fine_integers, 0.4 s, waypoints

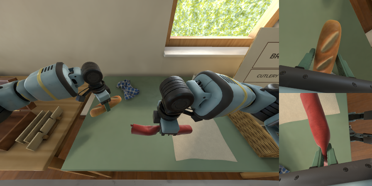R 358 -93 150, 0 0 -100, -100 0 0, 10. L 505 189 119, 0 0 -100, 76 64 0, 57. Base. Head 0 45. Camera 188 0 531, 71 0 -70, 0 -100 0
35807,-9292,15047,22178,-22186,-8,993,50539,18930,11862,-13231,-28475,-11,5708,0,0,0,16,7817

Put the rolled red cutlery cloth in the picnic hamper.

35312,-12678,15940,22174,-22182,6,769,48296,17793,11948,-15945,-27039,0,5582,5,2,0,16,7836
